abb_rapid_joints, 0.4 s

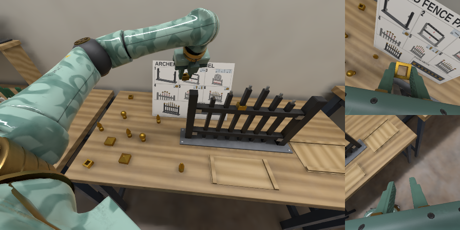R joints 127 96 -73 120 138 -122 -113, 408 -463 394, 50 0 -86, 0 -100 0, 28. L joints 106 41 -81 92 112 -133 -38, 617 296 290, 33 37 -87, 74 -67 0, 28. Torso joints 234. Base. Head 35 44. Camera 179 47 552, 59 42 -69, 58 -82 0
T_ROB_R: MoveAbsJ [126.6,95.5,-73.4,119.8,138.0,-122.4,-112.9], vmax, fine, tool0;
T_ROB_R: g_MoveTo 28.3;
T_ROB_L: MoveAbsJ [106.3,40.9,-80.7,92.4,112.1,-133.0,-37.9], vmax, fine, tool0;
T_ROB_L: g_MoveTo 27.7;
Set_torso [233.9];
Set_base [0.0,0.0,0.0];
Set_head [35.3,43.8];

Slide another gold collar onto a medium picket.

T_ROB_R: MoveAbsJ [126.6,95.6,-73.4,119.8,138.0,-122.4,-113.0], vmax, fine, tool0;
T_ROB_L: MoveAbsJ [109.6,29.2,-81.6,90.1,114.9,-133.4,-37.1], vmax, fine, tool0;
T_ROB_L: g_MoveTo 18.1;
